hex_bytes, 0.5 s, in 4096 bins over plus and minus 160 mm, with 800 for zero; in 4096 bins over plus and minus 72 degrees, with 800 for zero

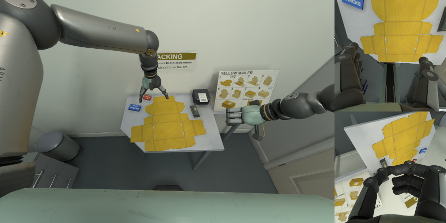R 284 468 299, -41 85 32, -90 -43 -1, 0, tips 0 0 145, 23 11 108, 0 11 108, -23 11 108. L -76 491 473, 0 100 0, 100 0 3, 126, tips 0 76 145, 23 -74 147, 0 -74 147, -23 -74 147. Base. Head 1 53. Camera 1564, 0 80 60, 100 0 0

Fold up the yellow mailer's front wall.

9C5889AE46B66F9876FFF8008008008008008008008008008008008008D6860B7B8077FE7C0000800800800800800800800800800800800800800800802800800
